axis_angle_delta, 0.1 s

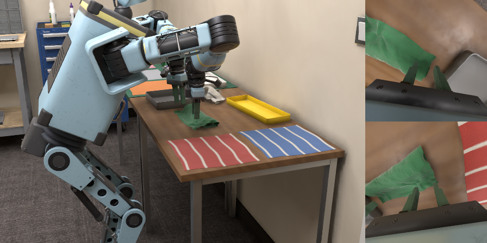R 375 -96 841, 1 11 -99, -16 -98 -11, 37. L 370 101 840, 5 -11 -99, -33 94 -12, 39. Base. Camera -146 -1612 1381, 28 90 -34, 95 -30 -1

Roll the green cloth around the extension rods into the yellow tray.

right position: 0.4 -0.7 0.2; rotation: 0.30 0.05 -0.95 3.7; gripper: 4.0
left position: 0.1 0.6 0.3; rotation: -0.30 -0.05 0.95 3.7
